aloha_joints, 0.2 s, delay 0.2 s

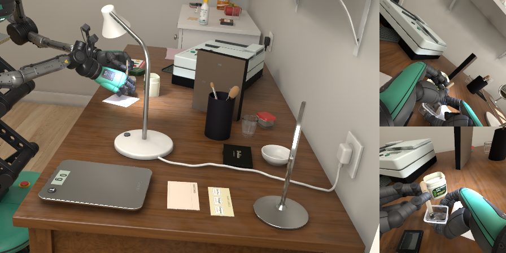R joints 27 25 -52 105 -1 -47 96, 509 46 19, 21 68 -70, 96 -28 2, 32, tips 15 21 124, 24 67 125, 7 68 125, -10 43 56, -22 42 51. L joints -1 28 -26 115 -41 -16 141, 509 70 93, 55 -81 -18, -83 -55 -8, 0, tips 15 -42 124, 24 -54 125, 7 -53 125, -11 -43 56, -22 -42 51. Torso joints 220. Base. Camera 737 -1382 529, 1 91 -41, 100 3 9
[-0.024, 0.486, -0.452, 2.005, -0.713, -0.286, 2.460, 0.00, 0.015, -0.042, 0.124, 0.024, -0.054, 0.125, 0.007, -0.053, 0.125, -0.011, -0.043, 0.056, -0.022, -0.042, 0.051, 0.480, 0.439, -0.911, 1.840, -0.019, -0.825, 1.680, 0.33, 0.015, 0.021, 0.124, 0.024, 0.067, 0.125, 0.007, 0.068, 0.125, -0.010, 0.043, 0.056, -0.022, 0.042, 0.051, 0.220, 0.000, 0.000, 0.000]

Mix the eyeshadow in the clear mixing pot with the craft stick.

[-0.024, 0.486, -0.453, 2.005, -0.712, -0.287, 2.460, 0.00, 0.016, -0.058, 0.118, 0.022, -0.046, 0.122, 0.006, -0.045, 0.121, -0.011, -0.043, 0.056, -0.022, -0.042, 0.051, 0.479, 0.438, -0.911, 1.840, -0.020, -0.824, 1.681, 0.18, 0.016, 0.042, 0.119, 0.023, 0.058, 0.123, 0.006, 0.059, 0.121, -0.010, 0.042, 0.056, -0.021, 0.042, 0.051, 0.220, 0.000, 0.000, 0.000]
